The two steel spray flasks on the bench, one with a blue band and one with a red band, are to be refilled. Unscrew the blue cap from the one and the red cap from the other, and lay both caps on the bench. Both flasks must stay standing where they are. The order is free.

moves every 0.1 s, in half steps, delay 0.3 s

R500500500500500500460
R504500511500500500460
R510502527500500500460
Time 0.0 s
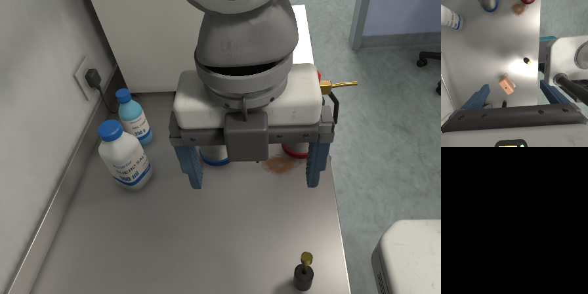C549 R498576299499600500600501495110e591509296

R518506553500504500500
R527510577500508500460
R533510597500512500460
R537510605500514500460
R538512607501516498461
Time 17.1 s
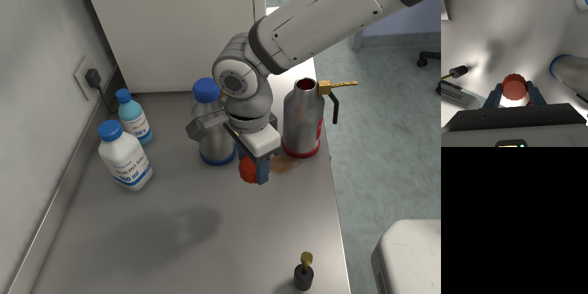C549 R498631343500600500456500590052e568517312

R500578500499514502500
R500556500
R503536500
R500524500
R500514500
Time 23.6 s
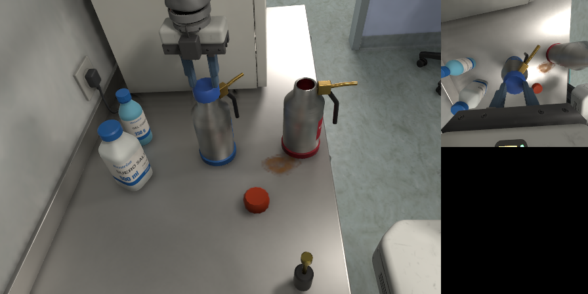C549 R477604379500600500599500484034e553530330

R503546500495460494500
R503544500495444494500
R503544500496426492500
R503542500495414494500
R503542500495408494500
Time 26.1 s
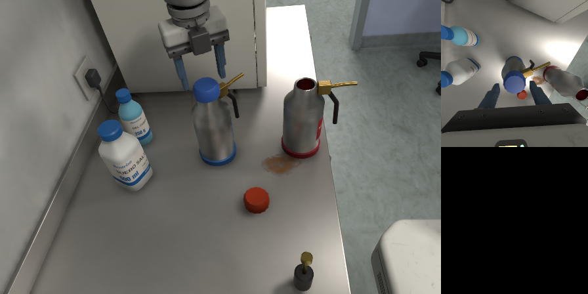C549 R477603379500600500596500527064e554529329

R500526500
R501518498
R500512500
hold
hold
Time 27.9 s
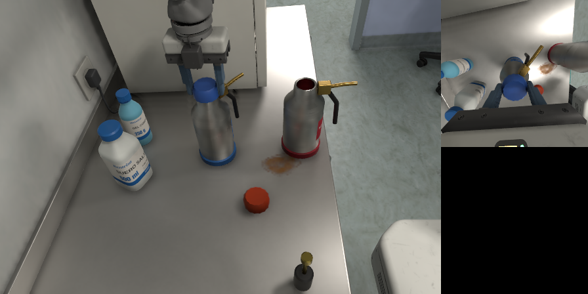C549 R477610379500600500599500484052e553530330

R500518500500434497500
R500518500498410499500
R500518500498392499500
R500518500498384499500
R500518500498382499500
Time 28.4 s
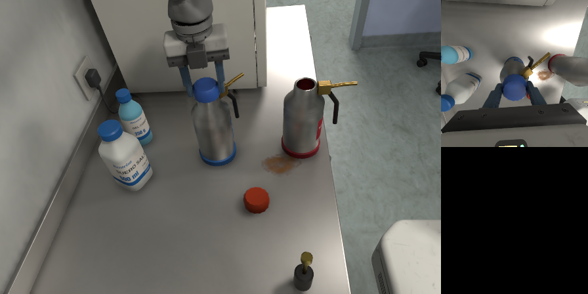C549 R477609379500600500599500513052e553531330

R500516500498380499500
R500516500498380499500
R500516500497382498500
R500516500496382499500
R501516498496382499500
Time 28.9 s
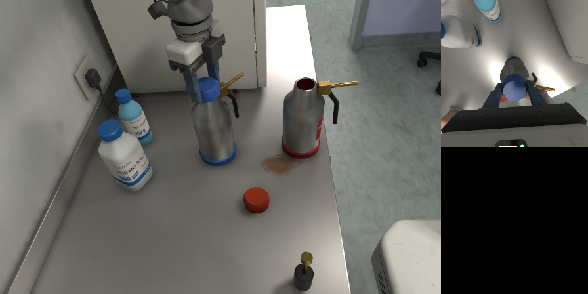C549 R477609379500600500545500589052e553530330

R501516498496380499500
R501516498496380499500
R501516498497382498500
R501514498495382496500
R501514498495382496500
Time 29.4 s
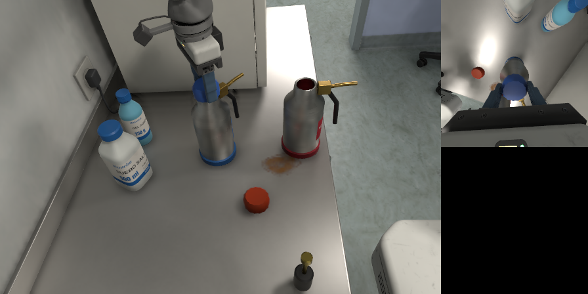C549 R477609379500600501448499585052e553530330

R501514498495380496500
R501514498495384496500
R501514498497396498500
R501512498498412496500
R500506500500434497500
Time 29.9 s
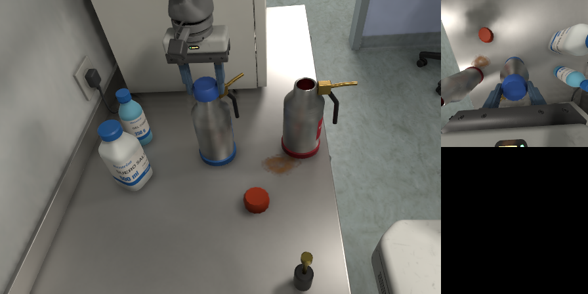C549 R477609379499600500400499500052e553530330

R500498500498454499500
R500488500500474500500
R500476500
R501472498500498500500
R501478498
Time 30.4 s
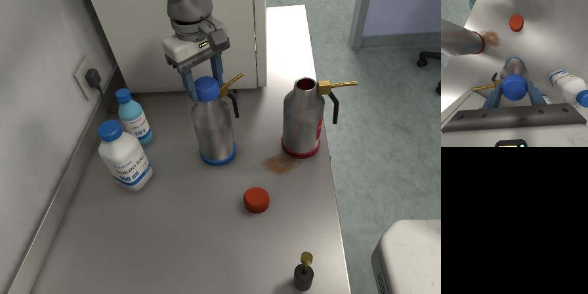C549 R477609379500600500422500437052e553530330

R500488500
hold
hold
hold
R497500483
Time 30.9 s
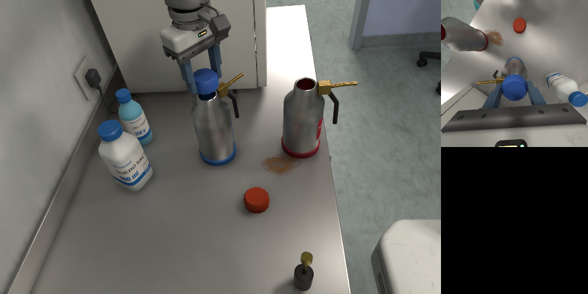C549 R477604379500600500425500434052e554529329

R493498462
R489494434
R484492414
R483494398
R481500391
R482518393
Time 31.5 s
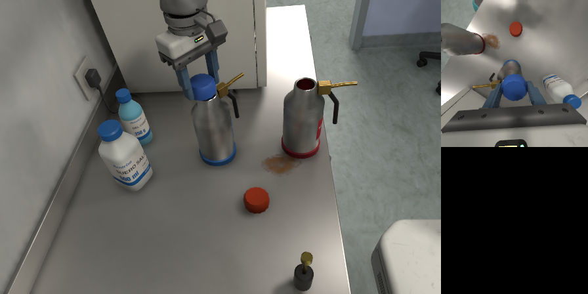C549 R476603372500600500425500434052e554528326

R484540401
R488568422
R492588444
R495604469
R498608486
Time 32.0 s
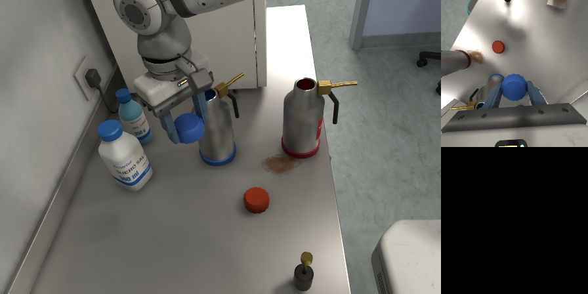C549 R471605349500600500425500434052e555524315

R499612494
R498610499
R500606500
R502598501
R502576501502500501500
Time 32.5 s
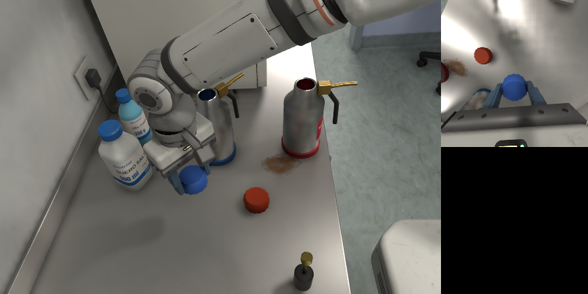C549 R469632338501600499425500434052e547529314

R500554500
R500534500
R500524500
R500512500
R501508498500500500500
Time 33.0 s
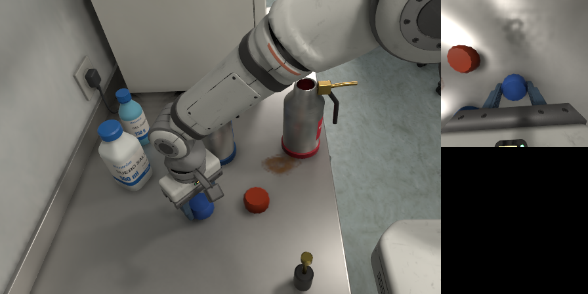C549 R469654338500600500425500434052e538537317

hold
hold
R501508498500500500512
hold
hold
hold
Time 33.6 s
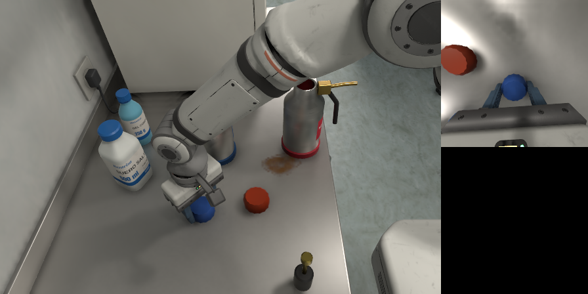C549 R469656338500600500425500434052e537538317

R500496500
R499484502
R500464500
R500440500
R500418500
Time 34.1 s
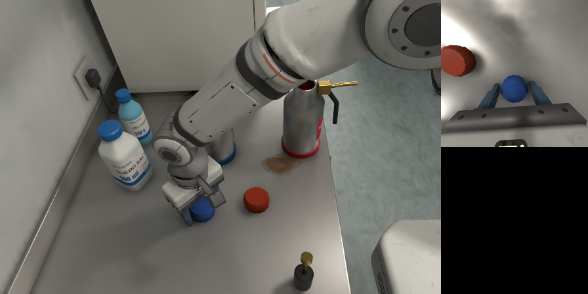C549 R469657338500600500425500434064e537538317

R500402500
R500396500
R500400500
R499408502
R500428500
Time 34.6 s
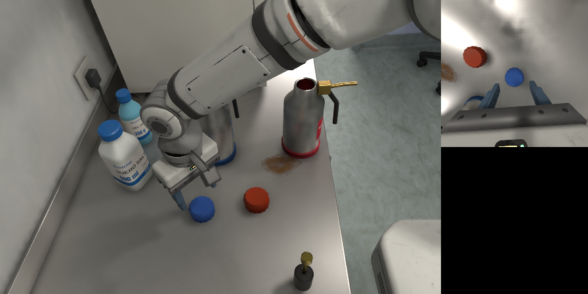C549 R469638338499600500425500434064e544532315

R500452500
R500476500
hold
hold
hold
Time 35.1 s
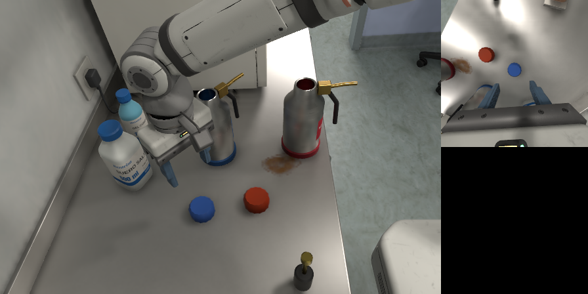C549 R469620338500600500425500434064e551526312

hold
hold
hold
hold
hold
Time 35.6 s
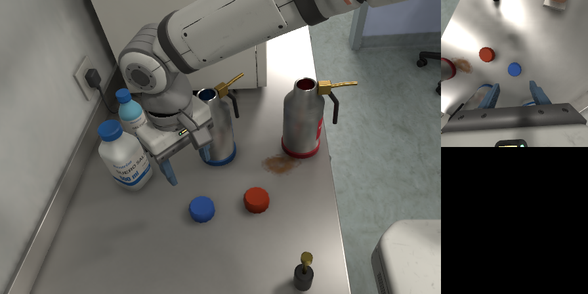C549 R469620338500600500425500434064e551526312

hold
hold
hold
hold
hold
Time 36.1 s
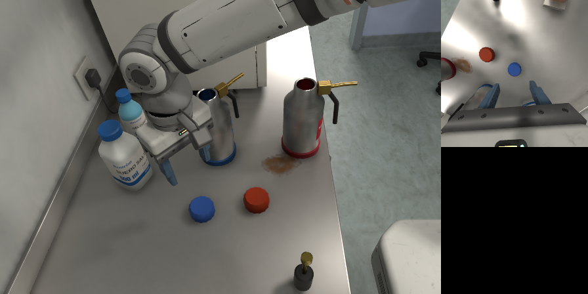C549 R469620338500600500425500434064e551526312

done
